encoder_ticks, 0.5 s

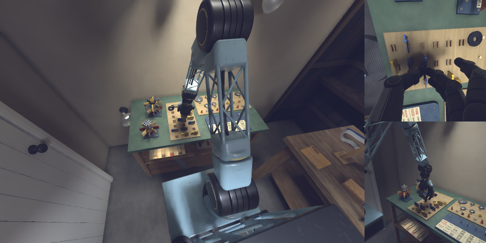R joints 4 34 3 121 15 19 -4, 644 7 114, 12 10 -99, 97 -22 10, 0, tips 0 -13 176, 30 79 178, 0 10 177, -30 19 178. Torso joints 559. Camera 12 183 904, 60 -16 -79, -26 -97 0
2097,2439,2077,3422,2220,2259,2003,0,0,-13,176,30,79,178,0,10,177,-30,19,178,559

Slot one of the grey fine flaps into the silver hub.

1883,2365,1923,3439,2259,2306,2310,0,0,-6,174,30,78,178,0,-2,172,-30,19,178,559
